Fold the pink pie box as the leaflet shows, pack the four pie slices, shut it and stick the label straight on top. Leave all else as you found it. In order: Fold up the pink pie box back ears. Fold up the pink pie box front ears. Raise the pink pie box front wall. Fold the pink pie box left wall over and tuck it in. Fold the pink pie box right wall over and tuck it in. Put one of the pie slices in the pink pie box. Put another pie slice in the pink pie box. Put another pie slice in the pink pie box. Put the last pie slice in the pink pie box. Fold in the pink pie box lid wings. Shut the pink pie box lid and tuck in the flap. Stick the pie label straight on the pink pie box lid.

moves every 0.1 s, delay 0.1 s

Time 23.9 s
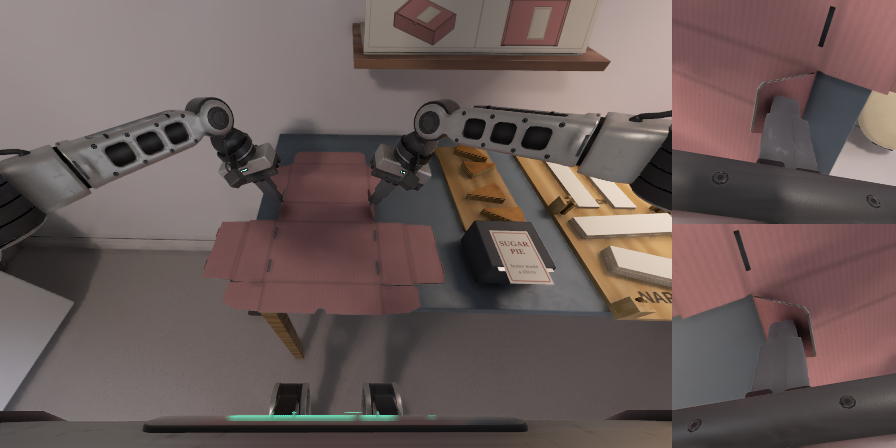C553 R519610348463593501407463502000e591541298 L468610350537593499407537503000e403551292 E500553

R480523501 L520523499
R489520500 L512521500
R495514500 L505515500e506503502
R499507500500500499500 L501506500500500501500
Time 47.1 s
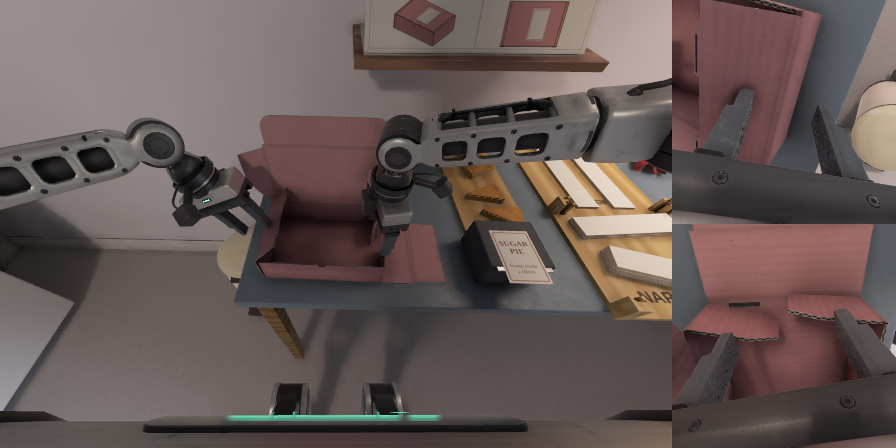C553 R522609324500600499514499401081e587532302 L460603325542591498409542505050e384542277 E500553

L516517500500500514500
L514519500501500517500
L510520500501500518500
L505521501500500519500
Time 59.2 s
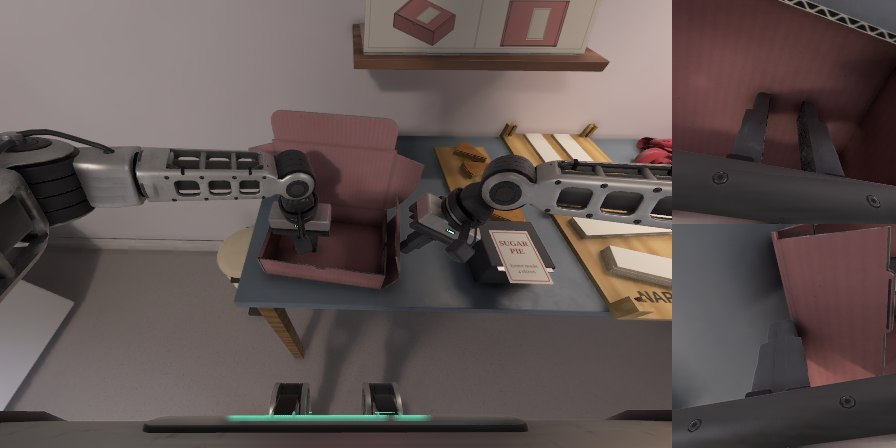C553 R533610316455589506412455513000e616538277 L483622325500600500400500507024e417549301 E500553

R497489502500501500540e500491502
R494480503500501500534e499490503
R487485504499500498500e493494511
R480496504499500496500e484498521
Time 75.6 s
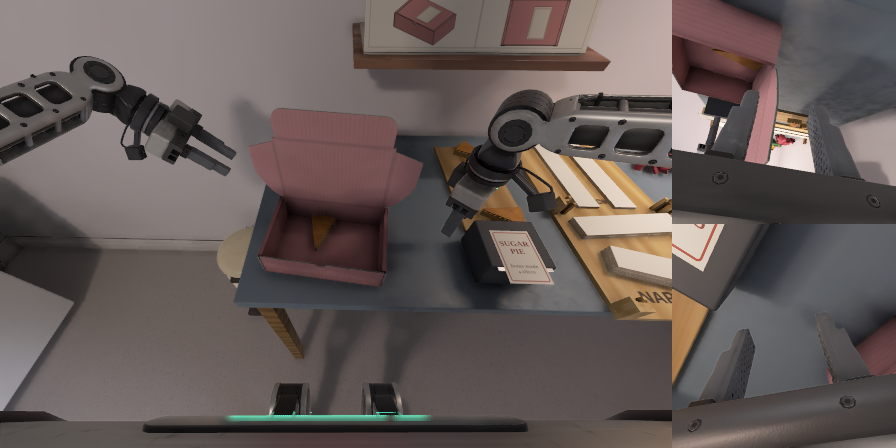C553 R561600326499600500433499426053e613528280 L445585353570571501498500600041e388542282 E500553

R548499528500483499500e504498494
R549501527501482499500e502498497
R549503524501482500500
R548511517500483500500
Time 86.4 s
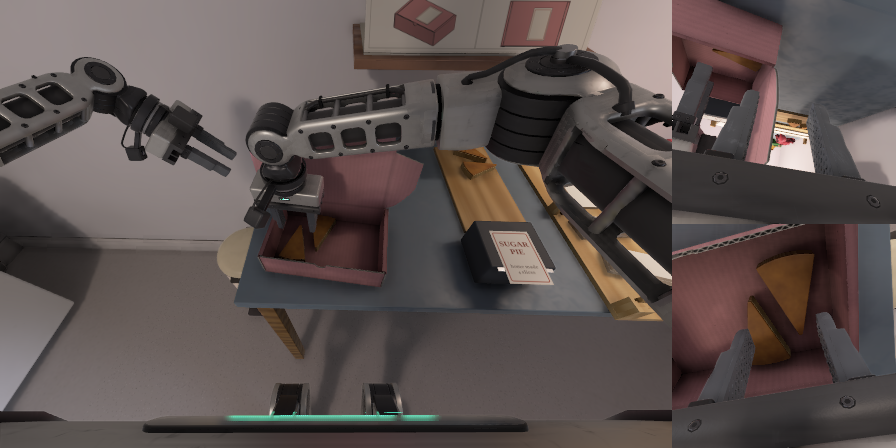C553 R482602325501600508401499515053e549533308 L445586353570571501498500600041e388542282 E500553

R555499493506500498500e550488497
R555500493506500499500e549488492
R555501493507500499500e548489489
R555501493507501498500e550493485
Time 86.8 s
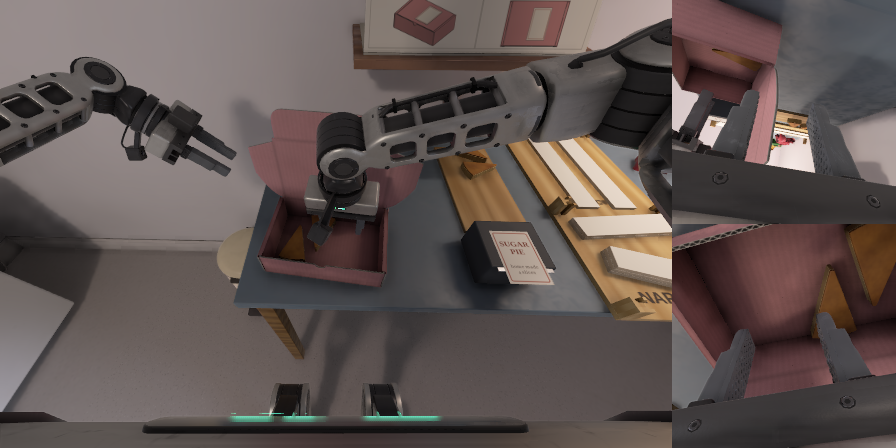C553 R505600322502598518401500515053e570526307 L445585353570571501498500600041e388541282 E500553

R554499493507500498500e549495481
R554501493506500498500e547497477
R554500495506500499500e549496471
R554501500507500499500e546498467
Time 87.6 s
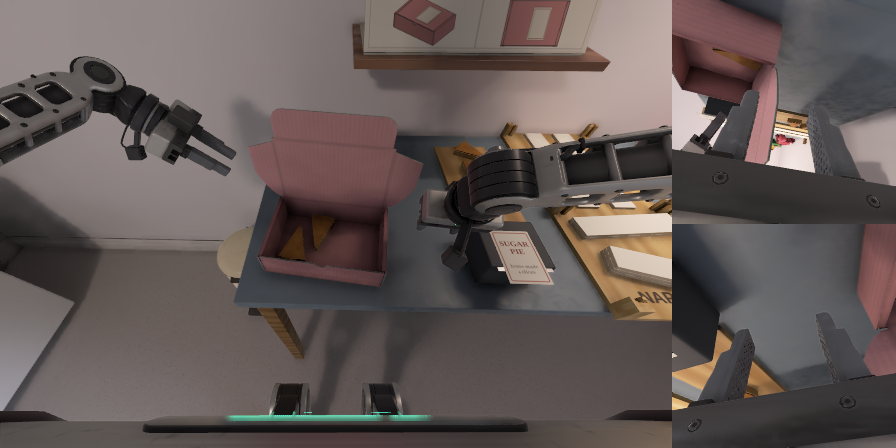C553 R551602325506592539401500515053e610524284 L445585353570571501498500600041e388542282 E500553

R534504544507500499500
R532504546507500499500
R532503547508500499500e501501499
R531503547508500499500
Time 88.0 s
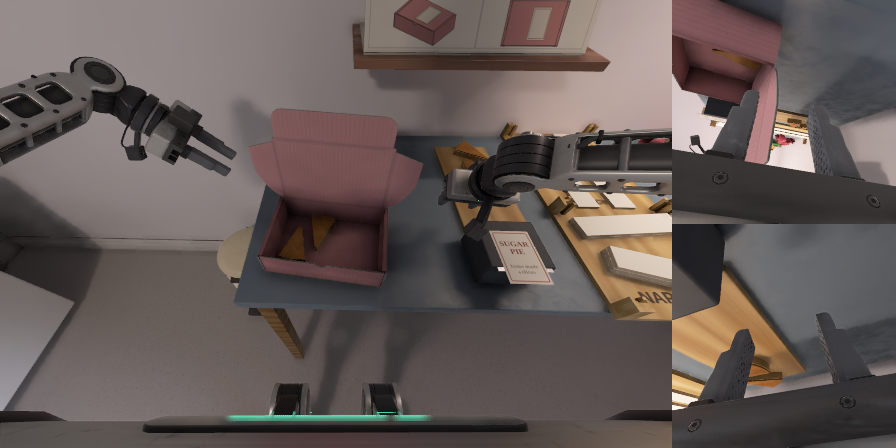C553 R566603344507587549401500516053e615526278 L445586353570571501498500600041e388542282 E500553

R530503547507500498500
R530503546507500498500
R530503546507500499500
R530503547507500499500e490506514
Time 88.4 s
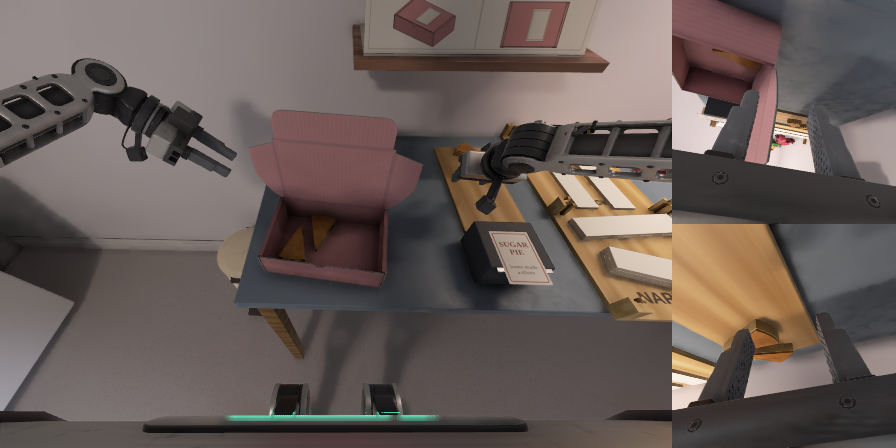C553 R580605364509581558401501515053e613528280 L445586353570571501498500600041e388542282 E500553

R529503547507500499500e485505517
R528503546507501500500e483508518
R527504545507501500500e480511519
R522510540505500499500
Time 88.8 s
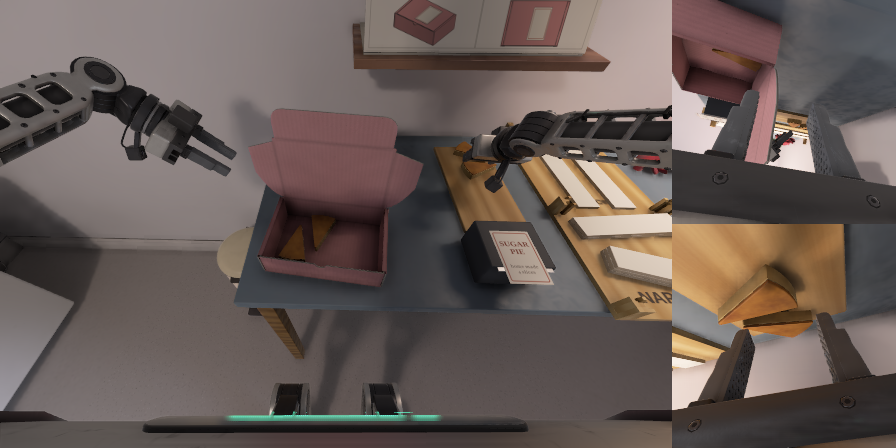C553 R593606384511575565401500516053e608530287 L445585353570571501498500600041e388541282 E500553

R512516533503500499500
R505515522502500500500
R500508510
hold
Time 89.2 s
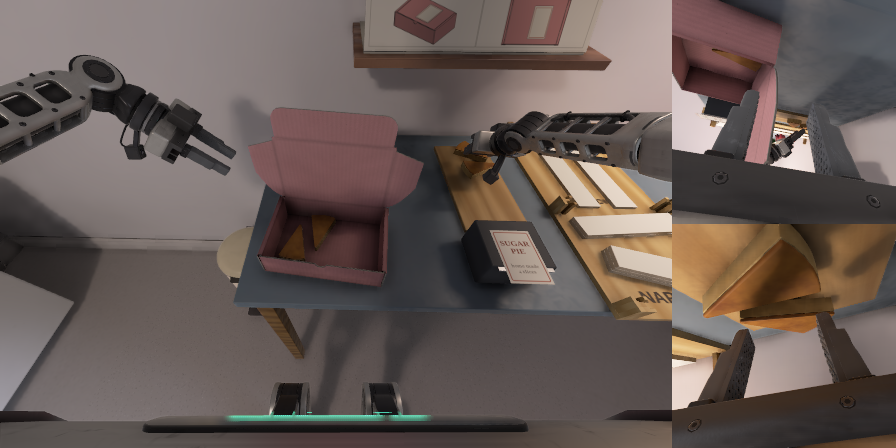C553 R599611396511572569401500516053e598537294 L445585353570571501498500600041e388541282 E500553

hold
hold
hold
R500501500500500500462
R500503500
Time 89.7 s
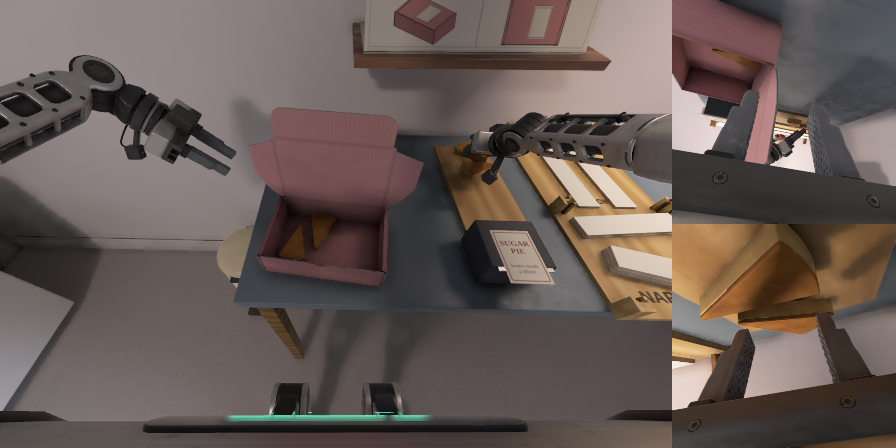C553 R598611396511572569401500516053e597538295 L445585353570571501498500600041e388541282 E500553

R500504500
R500504501
R500505500
R499507500
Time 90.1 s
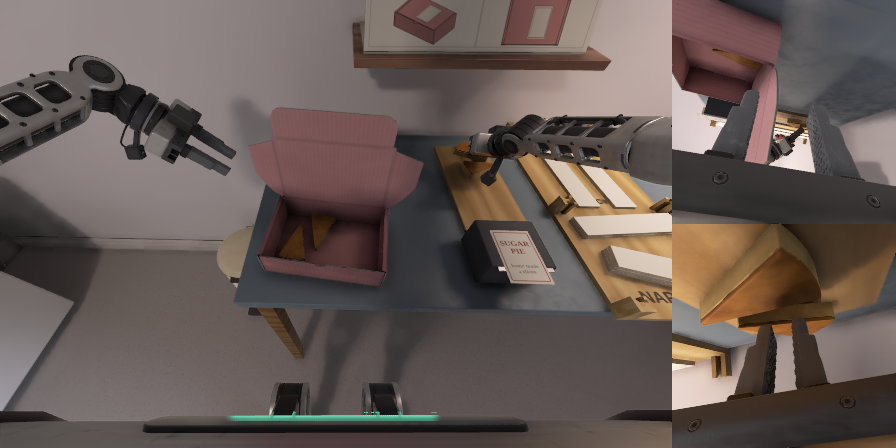C553 R598613396511572569401500516015e596539295 L445585353570571501498500600041e388541282 E500553

R500508500
R500507499
R499505491499500500500
R497502482498500501500
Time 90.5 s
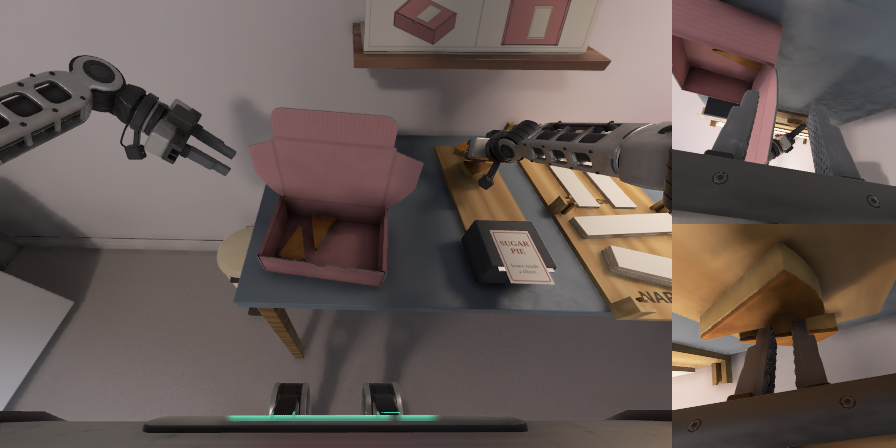C553 R598616396511572569401500516015e595541295 L445585353570571501498500600041e388541282 E500553

R497501476496500501500e517487490
R497501476495500501500e515487490
R496501476494500501500e515491488
R496501476493500501500e514495489
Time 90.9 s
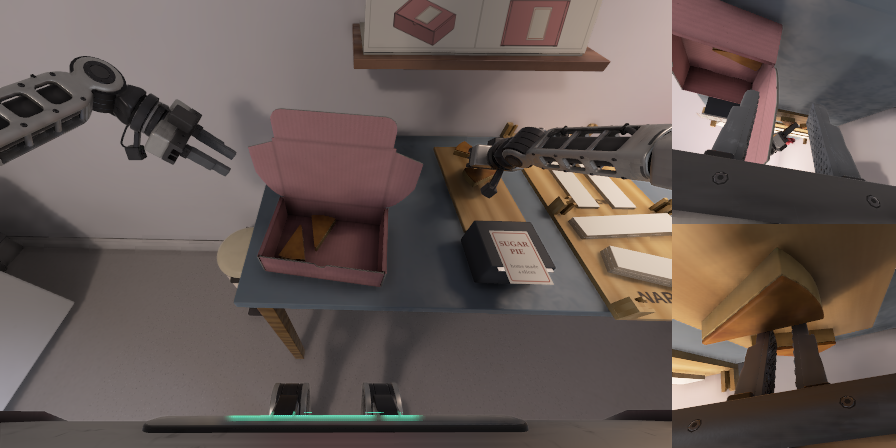C553 R597617387510575565401500516015e602537291 L445586353570571501498500600041e388542282 E500553

R496501476492500501500e513496488
R496500476492500501500e511493490
R496500477492500501500
R497499479492500501500
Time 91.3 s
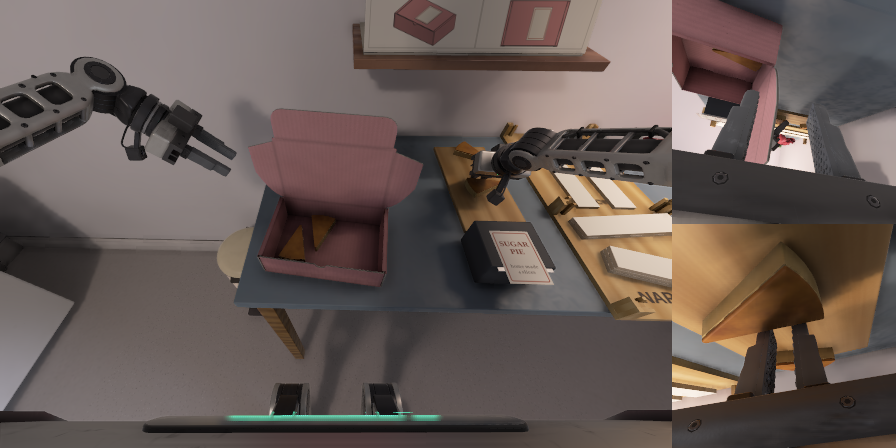C553 R595617377509582557401500516015e607534286 L445586353570571501498500600041e388542282 E500553

R499490489493500502500
R500482500493500502500
R500485504
hold
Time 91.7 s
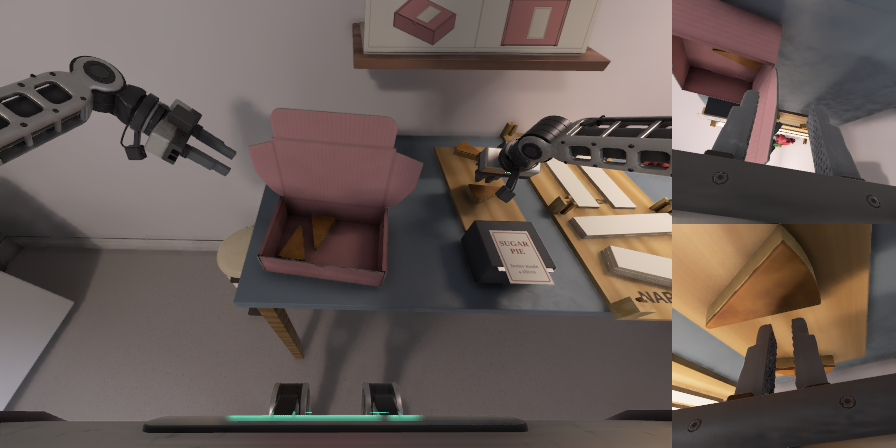C553 R595613372507588547401500516015e609531285 L445585353570571501498500600041e388542282 E500553

hold
hold
R500500498498508502538
R501501496495515504500
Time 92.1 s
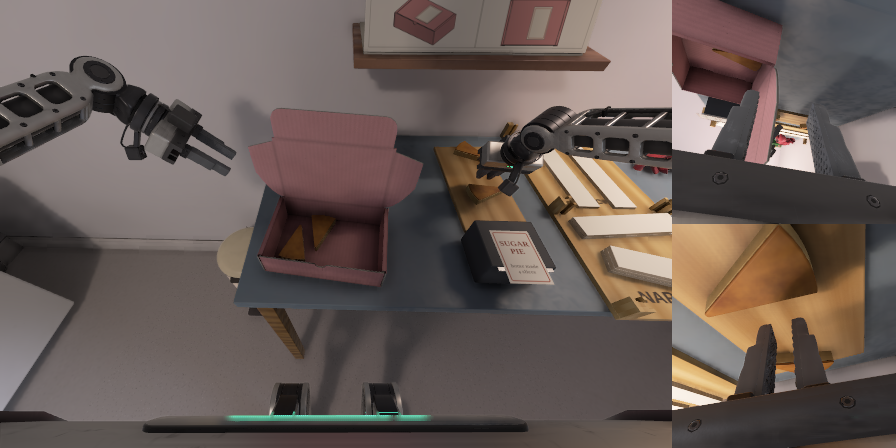C553 R595611372508589546401499517015e609530285 L445585353570571501498500600041e388542282 E500553

R501501495494518505500
R501501494494518505500
R501501495495518506500
R501501495495518506500e494497506
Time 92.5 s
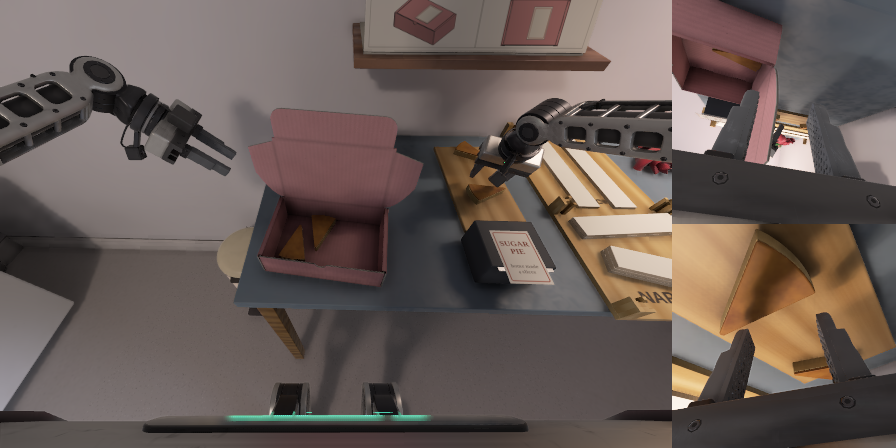C553 R595612370511593536410495543053e607530287 L445585353570571501498500600041e388542282 E500553

R501502494495518505500e494499506
R500501495495517505500e494500506
R500501495494517506500
R501500495494518505500
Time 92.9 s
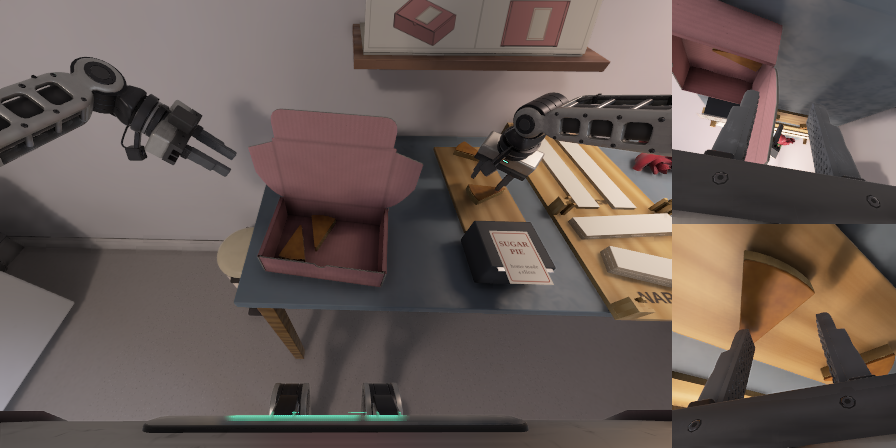C553 R595613368512596525425492565053e605531289 L445586353570571501498500600041e388542282 E500553

R500501494494518505500
R499501495495518505500
R500501495495518505500
R500501495495517506500
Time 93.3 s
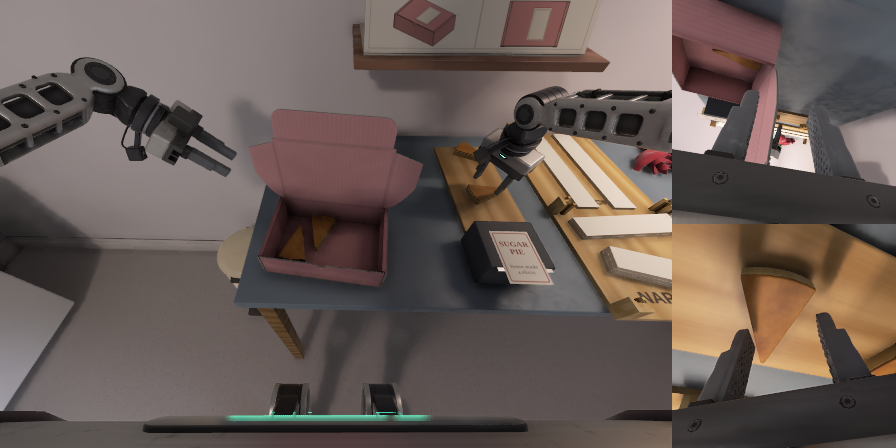C553 R595613365509599514446493584053e602532291 L445586353570571501498500600041e388542282 E500553

R499501495494517506500
R499501495494518505500
R499500495495518505500
R499500495495516505500
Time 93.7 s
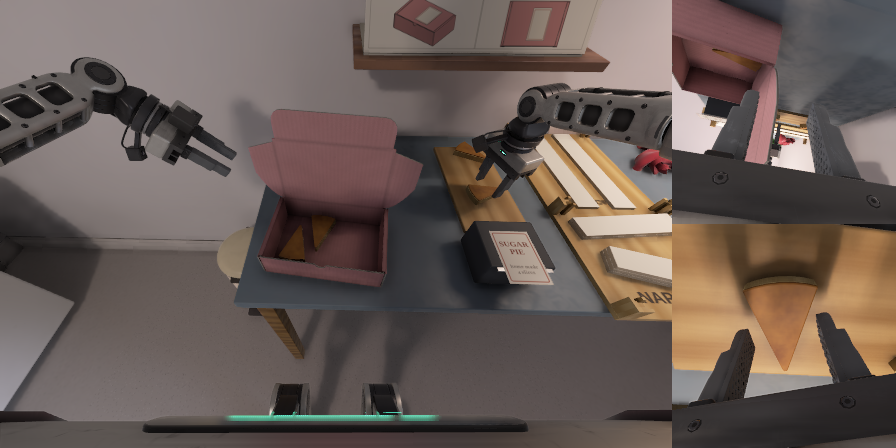C553 R595613363504600504471497596053e600534293 L445586353570571501498500600041e388542282 E500553

R500500497497510503500
hold
hold
R503505503500501500497
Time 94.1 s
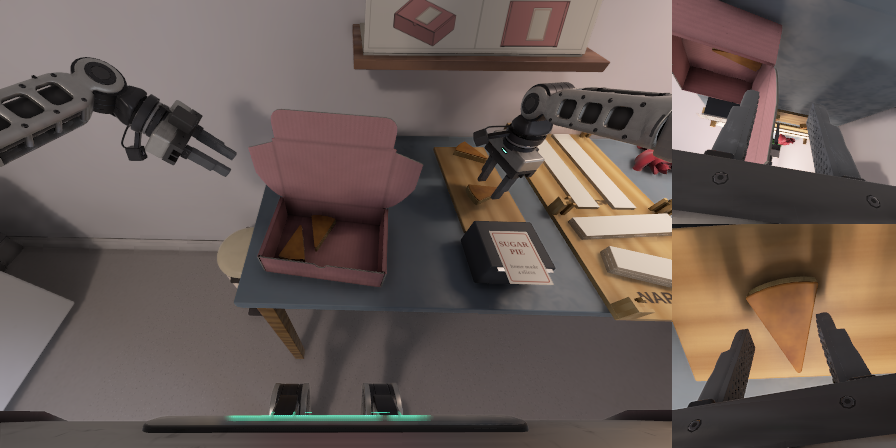C553 R595613362500600500483500599053e599535294 L445586353570571501498500600041e388542282 E500553

R506511505500502500500
R504515503500502500500
R502515501500501500497
R500510500
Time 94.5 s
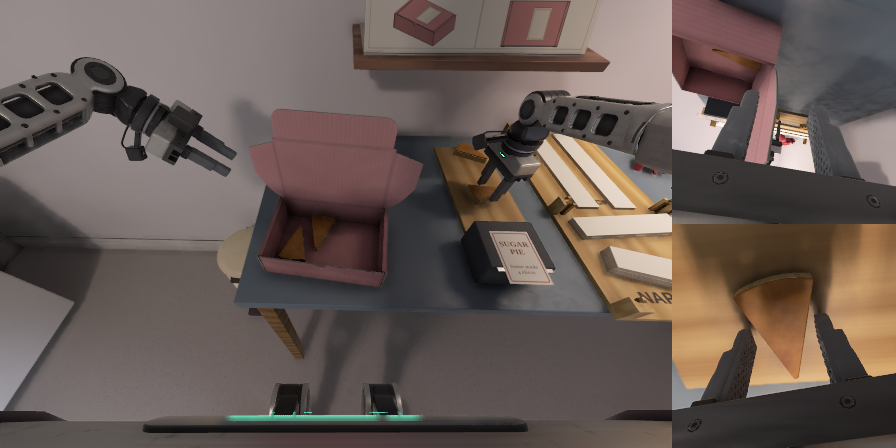C553 R596618363500600500486500599047e596538295 L445586353570571501498500600041e388542282 E500553

R500504500500500500497
hold
R500500500500500500497
hold
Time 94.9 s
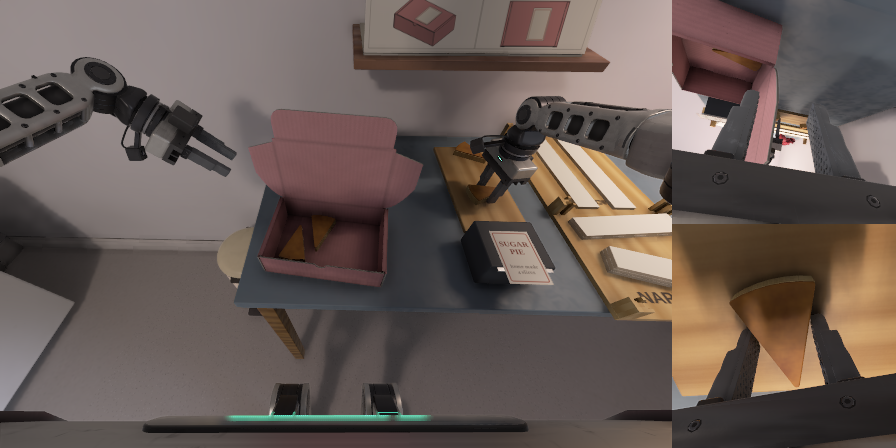C553 R596620363500600500486500599042e595540296 L445586353570571501498500600041e388542282 E500553

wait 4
R500500500500500500497
R500500500500500500496
R500500500500500500509
R500500500500500500497
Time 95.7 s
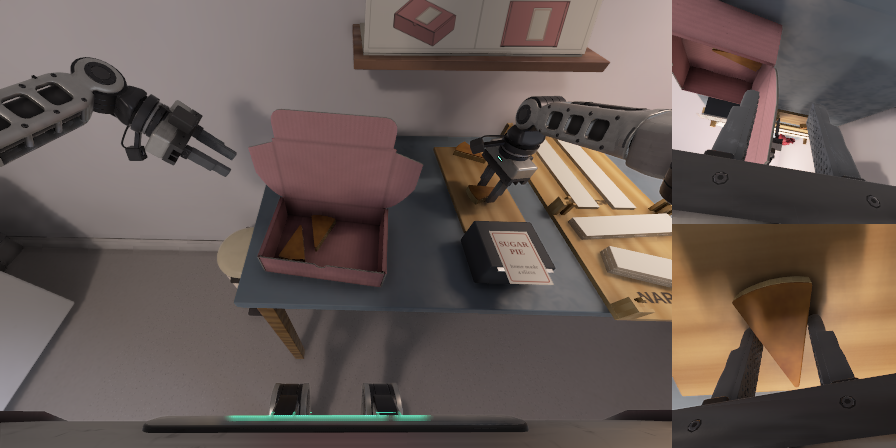C553 R596620363500600500486500599040e595540296 L445586353570571501498500600041e388542282 E500553

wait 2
R500500500500500500496
R500500500500500500509
hold
R501500500500500500497
R500498500
R500486500500500500509e504488499
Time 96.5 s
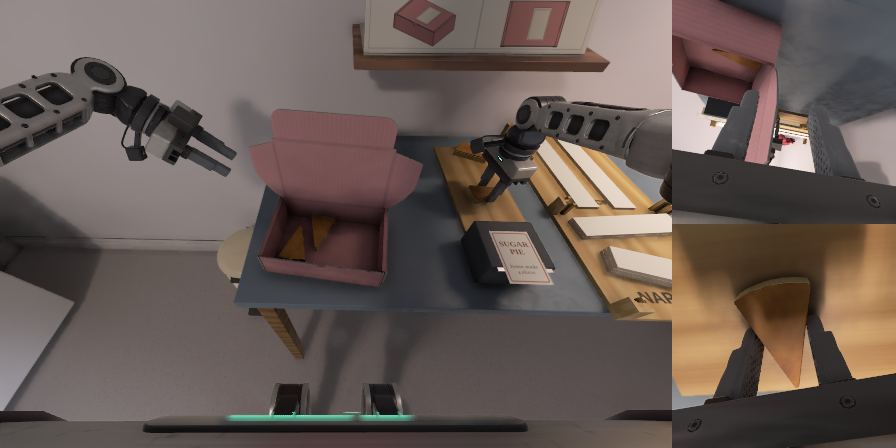C553 R596620363500600500486500599037e595540296 L445586353570571501498500600041e388542282 E500553

R498472499500498500500
R491463491500493500500
R484463481500487500500
R483471467500484500500
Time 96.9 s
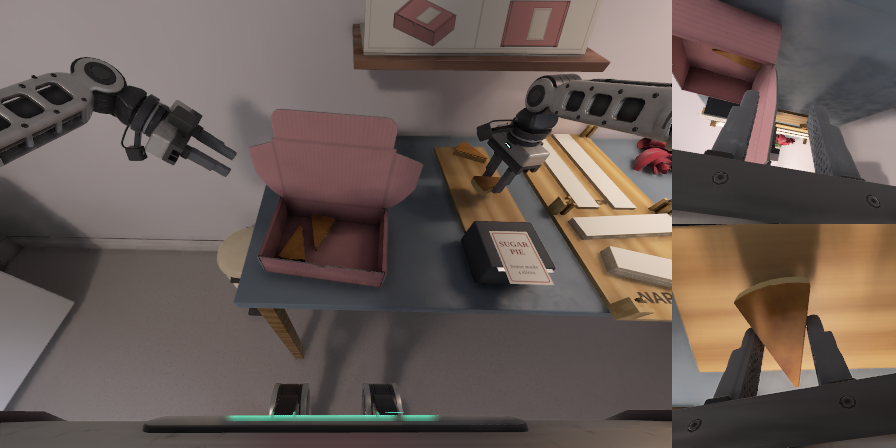C553 R594608361500600500478500598037e600532293 L445586353570571501498500600041e388542282 E500553

R483481455500484500496e532480468
R478490452500484500509
R470495454499483500500
R463499459499483500500
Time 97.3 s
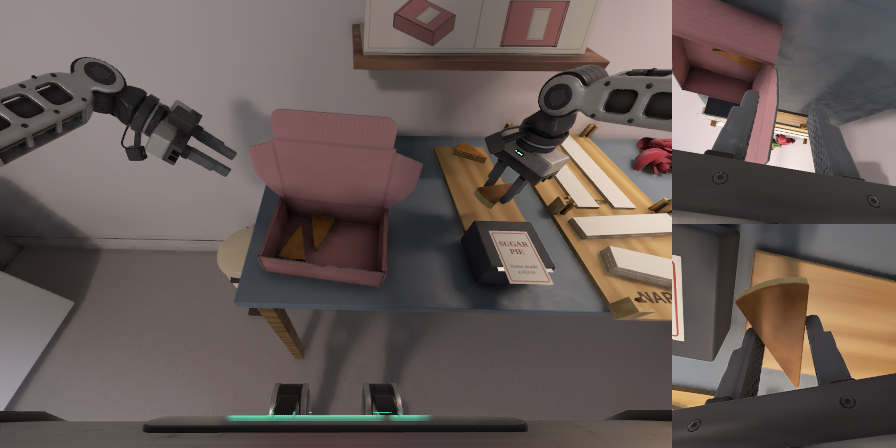C553 R585600343500600501456499590037e612524281 L445586353570571501498500600041e388542282 E500553

R459501463499484500500
R457502466499484501500e498497502
R456502467499484501500e495496506
R454503470500484500496e491497512
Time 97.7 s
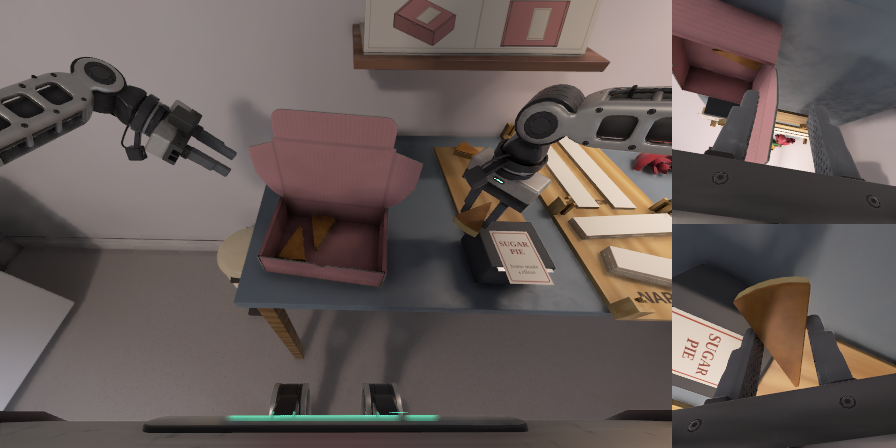C553 R567600327500600500435500576038e615522277 L445586353570571501498500600041e388542282 E500553

R451502475500484500509e485498519
R448502482500483500500e476498527
R447502489499483500500e470499531
R446500497499484501500e462499533
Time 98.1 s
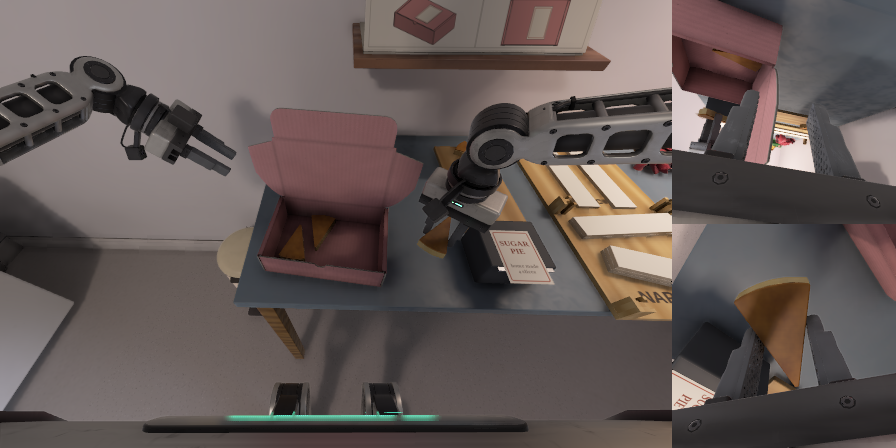C553 R546601317501600501418500557037e608521286 L445585353570571501498500600041e388541282 E500553

R446500503500484501500
R446500507500484500500
R445500508500484500496
R445499509500485500509e450503522
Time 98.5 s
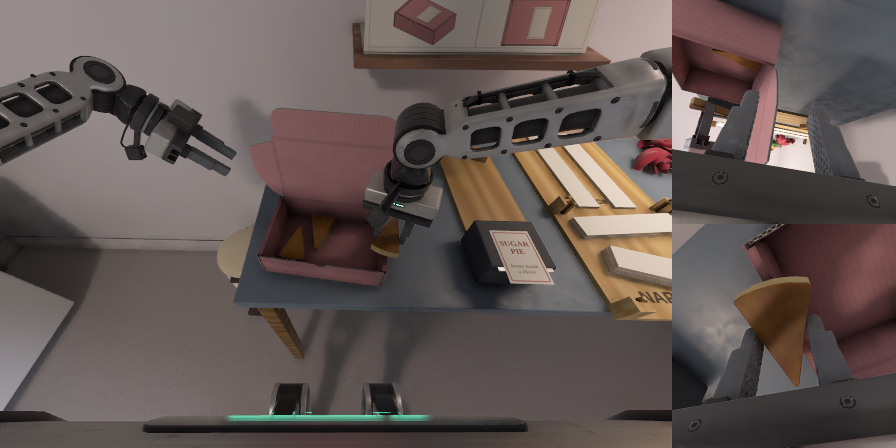C553 R522601318501600500407501536038e590522299 L445585353570571501498500600041e388542282 E500553

R448502508500485501500e451503517
R460514507500488501497e462510511
R473528504500492501509
R487534502501496500509
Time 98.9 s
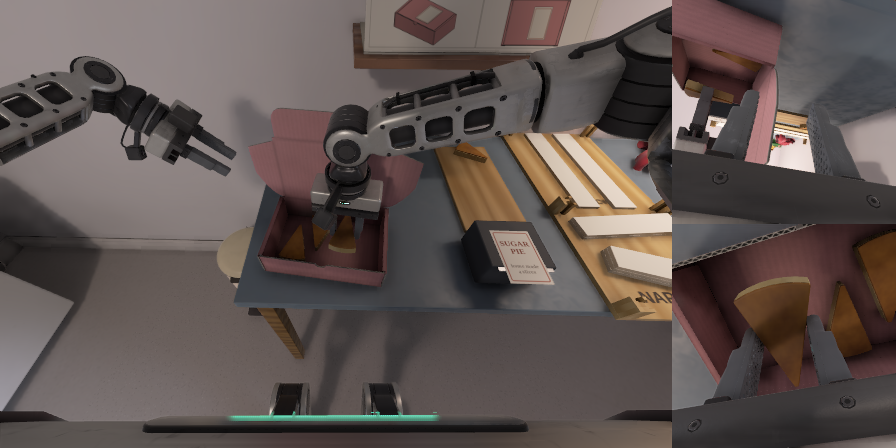C553 R502605321500600499401500517037e570524307 L445585353570571501498500600041e388541282 E500553

R496534501501499500500
R500529500
R501523500
R501513500500500500509
